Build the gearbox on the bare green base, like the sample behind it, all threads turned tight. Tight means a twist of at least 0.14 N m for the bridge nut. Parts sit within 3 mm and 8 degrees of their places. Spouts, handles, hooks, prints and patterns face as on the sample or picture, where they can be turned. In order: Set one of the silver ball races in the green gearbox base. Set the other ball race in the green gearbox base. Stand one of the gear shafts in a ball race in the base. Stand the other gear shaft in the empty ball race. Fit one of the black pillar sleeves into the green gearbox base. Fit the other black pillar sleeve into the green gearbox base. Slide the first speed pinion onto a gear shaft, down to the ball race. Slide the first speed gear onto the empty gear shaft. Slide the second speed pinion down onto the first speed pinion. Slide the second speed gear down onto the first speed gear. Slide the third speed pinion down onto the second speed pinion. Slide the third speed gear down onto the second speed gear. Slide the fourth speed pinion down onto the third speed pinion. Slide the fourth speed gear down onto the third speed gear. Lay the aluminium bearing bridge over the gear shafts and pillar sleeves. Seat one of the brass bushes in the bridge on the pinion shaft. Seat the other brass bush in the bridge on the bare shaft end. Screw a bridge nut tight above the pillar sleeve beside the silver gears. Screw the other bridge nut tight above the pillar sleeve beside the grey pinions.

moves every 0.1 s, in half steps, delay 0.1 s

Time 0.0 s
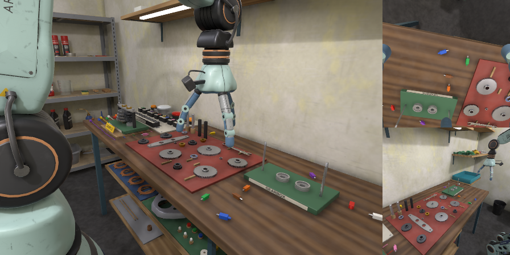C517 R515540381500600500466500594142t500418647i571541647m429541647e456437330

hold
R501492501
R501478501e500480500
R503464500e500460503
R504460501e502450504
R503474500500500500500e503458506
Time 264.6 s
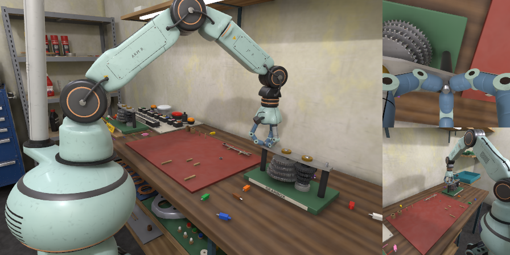C517 R570579452500600500496500600009t500487632i511506632m490506632e497470436

R500500500500606500500t500505497
R500500502500606500500
R500498502500606500500m505497497
R498498500502606500500i495497497
R498498500502606500500
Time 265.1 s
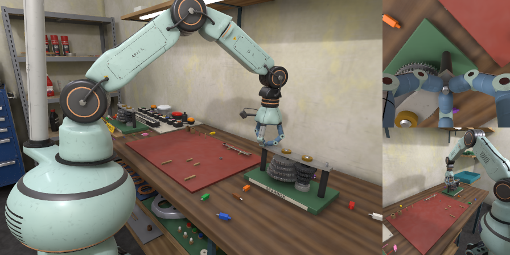C517 R570579451500600500576500565009t500487632i510506631m489506632e497470435

R500498502500606500500
R500500502500606500500
R500500502500604500500
R500498502500604500500
R500500502500606500500
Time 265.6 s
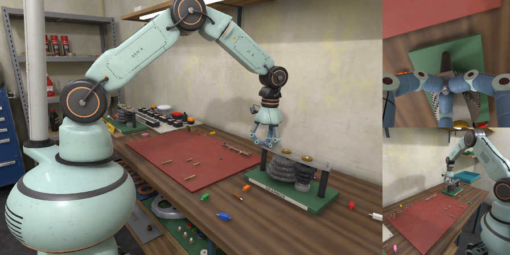C517 R570579451500600500596501471009t500487632i510506632m489506632e497470435

R500500502500606500500
R500500502500606500500
R500500502500606500500
R500500502500604498500
R500500502500606498500
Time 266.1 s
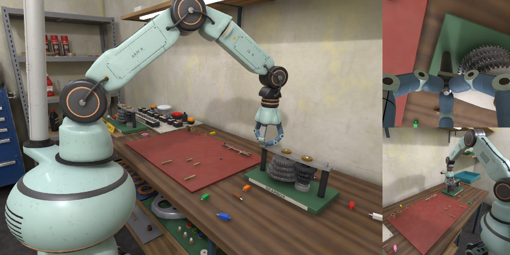C517 R570579451500600500517500401008t500488632i511507632m489506632e497470435

R500498502500606500500
R500500502500606500500
R500500502500606500500t500503498i495495496m506496495
R500500502500606500500
R500500502500606500500
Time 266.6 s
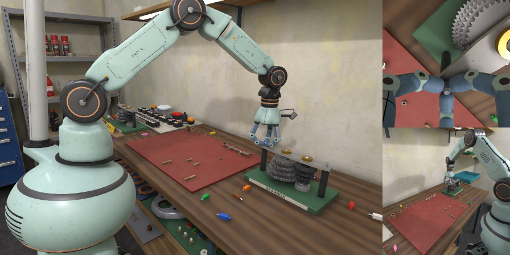C517 R570579452500600500426500433009t500488631i511506632m490506632e497470435

R500498502500600500500
R500498502500560500500
R500500502500522500500
hold
hold
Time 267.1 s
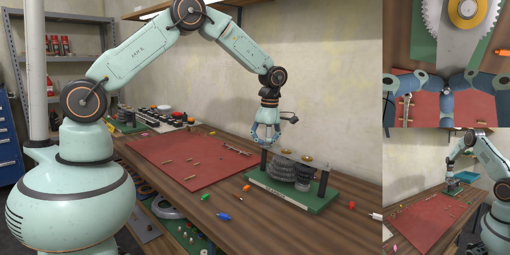C517 R570579452500600500406500465009t500488632i512505632m490506631e497470435

R502500500500496500500t500503499i495498497m504497498
R502500500500488500500t500501499i498499499m501499499
R500500502500452498500t500499500i501500500m499501500
R500500502500414498500t500496500i503501500m497502500
R500500500500398500500t500497500
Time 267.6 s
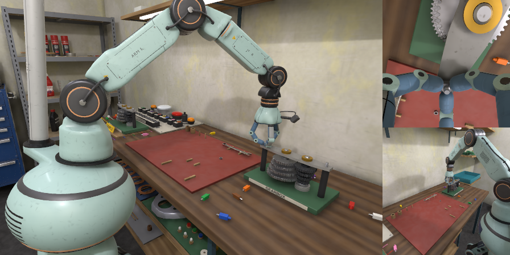C517 R570579452501600500431501428013t500485632i514507633m488507632e497470436

R500500500498396500500
R500500500498394500500
R500500500500392500500
R500500500500392502500
R500500500500394500500t500499500i500501500m499500500
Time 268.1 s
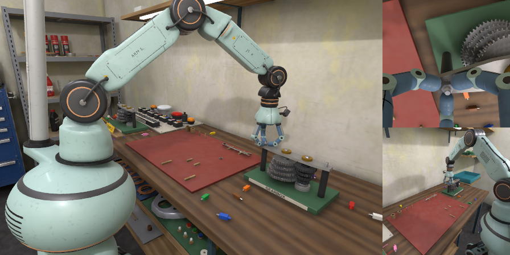C517 R570579452500600500524500403015t500484632i514507632m487508632e497470435

R500500500500394500500t500499501
R500500500500394500500m499500501
R502500500500394500500
R502500500500394500500
R500500500498394500500
